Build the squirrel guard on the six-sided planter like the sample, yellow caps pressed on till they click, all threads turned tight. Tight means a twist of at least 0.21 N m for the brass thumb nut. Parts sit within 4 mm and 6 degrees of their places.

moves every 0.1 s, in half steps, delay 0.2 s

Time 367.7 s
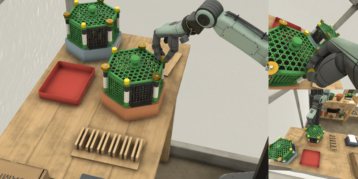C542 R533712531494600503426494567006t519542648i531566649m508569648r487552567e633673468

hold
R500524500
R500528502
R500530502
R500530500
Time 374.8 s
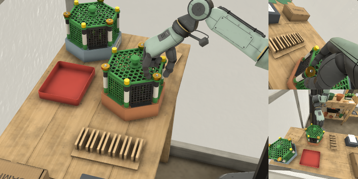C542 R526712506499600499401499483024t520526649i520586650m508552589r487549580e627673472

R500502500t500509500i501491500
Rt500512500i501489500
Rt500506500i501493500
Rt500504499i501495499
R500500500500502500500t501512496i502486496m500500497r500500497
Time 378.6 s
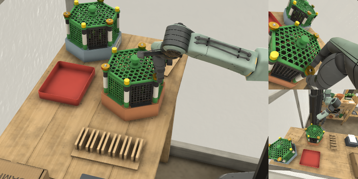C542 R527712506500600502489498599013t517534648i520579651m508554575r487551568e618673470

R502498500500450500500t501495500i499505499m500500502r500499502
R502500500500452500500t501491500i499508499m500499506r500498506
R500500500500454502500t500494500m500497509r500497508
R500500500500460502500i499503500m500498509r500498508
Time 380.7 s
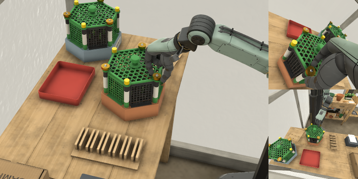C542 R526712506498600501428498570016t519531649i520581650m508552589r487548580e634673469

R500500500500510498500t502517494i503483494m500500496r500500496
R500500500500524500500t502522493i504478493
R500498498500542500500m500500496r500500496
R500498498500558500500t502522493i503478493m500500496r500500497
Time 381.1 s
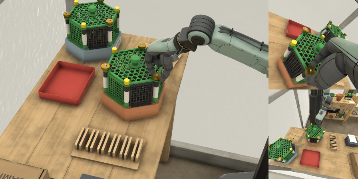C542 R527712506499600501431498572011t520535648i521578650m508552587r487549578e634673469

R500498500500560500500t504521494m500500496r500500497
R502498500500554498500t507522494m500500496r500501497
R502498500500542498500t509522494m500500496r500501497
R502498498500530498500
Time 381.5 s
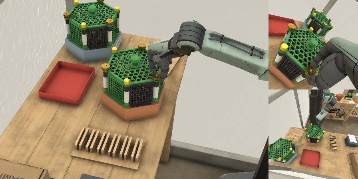C542 R526712506499600502463498593009t515536648i522576649m508552582r487548574e627673470

R502498498500516498500t512522493m500501497r500501497
hold
R502498498500502500500t514522493m500501498r500501498
Rm500501499r500501498
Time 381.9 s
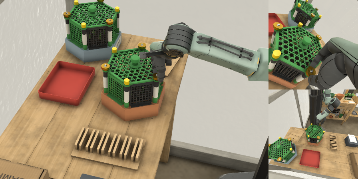C542 R526712506500600502485498599009t512537648i522576649m508552578r487550570e620673470

Rt513519495i502483495
R502500498t505508498i500492498r499500500
Rt499500500i500499500m500499501r500499501
Rt499499500i500500499
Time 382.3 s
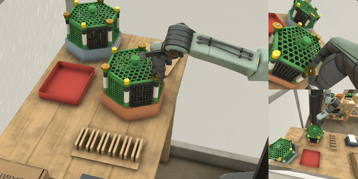C542 R527712506500600502486498599010t513537648i522577650m508554576r487551567e620673470

R498502498t499499500i501500500
Rt500499500i500500499
Rt500497500i500501500
Rt501492500i499505500m500500502r500500503
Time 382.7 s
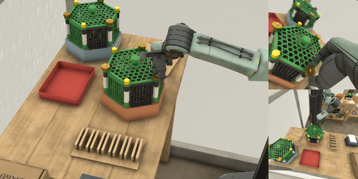C542 R527713506500600502486498599011t512535648i521579650m508553577r487550568e620673470

Rt504492500i499508500m500499507r500499506
Rt505494501m500500507r500499507
Rt505498501i499502500m500500507r500499507
Rm500500506r500499505
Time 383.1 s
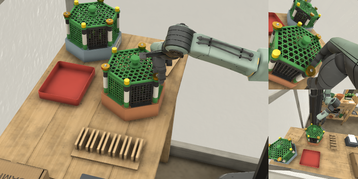C542 R527713506500600502486498599020t514529648i521584650m508552580r487550571e620673470

Rt502500500
R500498500r500500502
R500496500m499500501
R500478500
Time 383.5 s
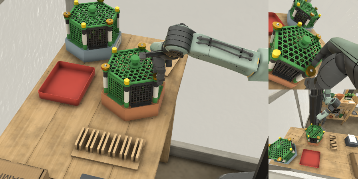C542 R527713506500600502486498599023t519527649i520586650m508552588r487548579e620673470

R500454500500498500500
R498428511500480500500m500501501
R494410527500460500500
R489418555500452500500
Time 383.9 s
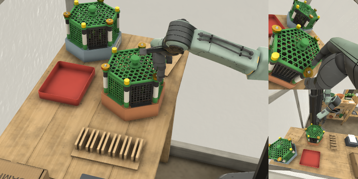C542 R527707506500600502486498599023t519526648i520586650m508552589r487548580e619673470

R481436580500450500500
R475460593500450500500
R473478596500452500500
R474496600502452500500
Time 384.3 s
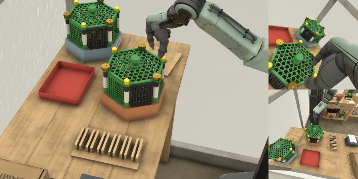C542 R524690517499600501453499588024t519526648i520586650m508553590r487548580e617672473

R474512602502452502500
R479538591500450502500
R482568574500450502500
R489578546500460502500
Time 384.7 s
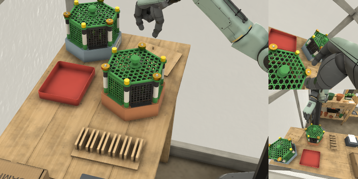C542 R518688539499600501424499565024t519526648i520586650m508553590r487548580e610670482

R495570519500474502500
R498546500502488502500
R501520496
R501504496500500500500
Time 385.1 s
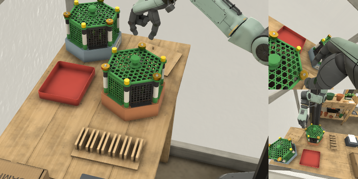C542 R515703550499600500408499538024t519526648i520586650m508553590r487548580e608669489

hold
R500502500
hold
hold
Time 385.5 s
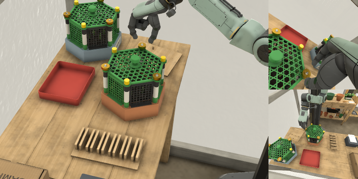C542 R515705550498600501407498537024t519526648i520586650m508553590r487548580e609669488

hold
hold
R500504500500498500500
R498514500500490500500
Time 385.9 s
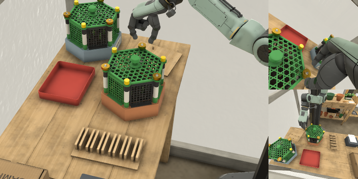C542 R515705550498600501407498537024t519526648i520586650m508553590r487548580e609669488

R498524500500482500500
R500528500500478500500
R500526500500480500500
R500516502500488500500
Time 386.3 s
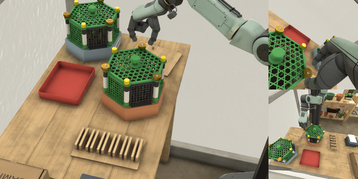C542 R515708550499600501405498530024t519526648i520586650m508553590r487548580e609669489

hold
hold
hold
R500500498
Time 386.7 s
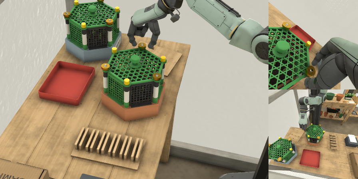C542 R515712550499600500402498521024t519526648i520586650m508553590r487548580e608669490

hold
hold
R500498500
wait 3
Rt500503500i500497500
R500502498t500506500i500494500
Rt501510500i501491500
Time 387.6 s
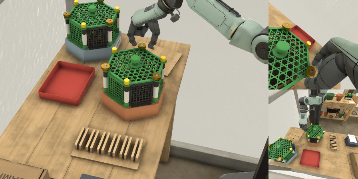C542 R515712550499600500402498521024t519526648i520586650m508553590r487548580e608669490

R500502500t500510500i501489500
Rt500502499i500497499
R500500500500502500500t501509497i502490497m500500497r500500497
R500500500500512500500t502518494i503482494m500499496r500500496
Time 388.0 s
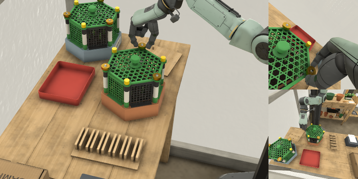C542 R515712550498600500402498521013t520534649i520579651m508553590r487548580e608669490

R500500500500524500500t502521493i503479493m500500496
R500498500500538500500t502522493i503478493m500500496r500500497
R502498500500548500500m500500496r500500497
R502498500502552502500m500500496r500500497
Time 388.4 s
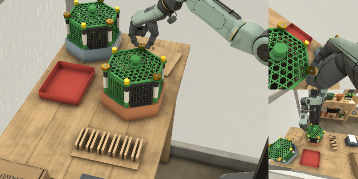C542 R515713550499600500406499534010t519536648i521577649m508553586r487548576e609669489

R502498500502552500500t505521494m500500496r500501497
R502498500500552500500t506522494m500500496r500501497
R502498500500554500500
R502498498500556500500t507521493m500500497r500501497
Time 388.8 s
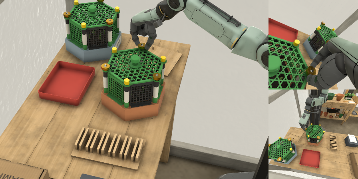C542 R515713550499600501426498567010t517536648i521576649m508553580r487549572e611670484

R500500498500558500500
R500500498500560498500m500501498r500501498
R502498498500562498500
R502500498500566500500t509521494m500501499r500501499
